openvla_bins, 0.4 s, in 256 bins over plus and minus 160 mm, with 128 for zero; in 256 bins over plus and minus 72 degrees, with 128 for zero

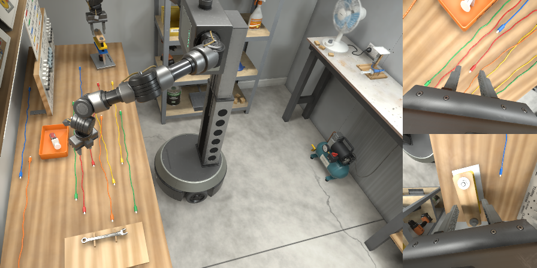R -622 -617 1830, -13 67 73, -87 28 -41, 54. L -519 68 1340, -28 54 79, 64 -51 57, 40. Base. Camera 2050, 12 -68 -73

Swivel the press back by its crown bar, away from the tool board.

161 130 111 128 128 128 186 128 128 128 128 128 128 93 128 128 128
